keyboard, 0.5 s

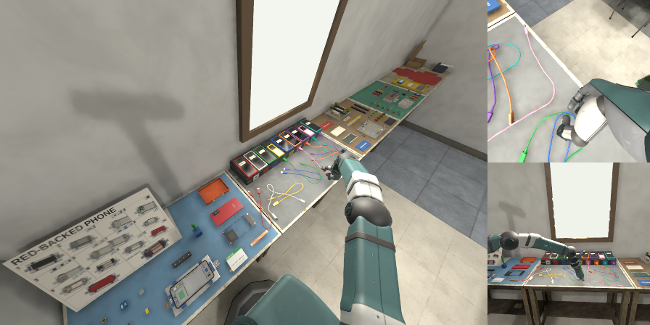R 476 776 575, -35 70 62, 66 65 -37, 7, tips 18 31 106, 18 63 108, 7 44 73. Base. Head 52 50. Camera 825, 0 77 64, 100 0 0

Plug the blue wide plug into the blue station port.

> a15 r11 s1 i2 q5 l2 z8 thumb 0 -6 0 index 0 6 0 middle 0 -1 1
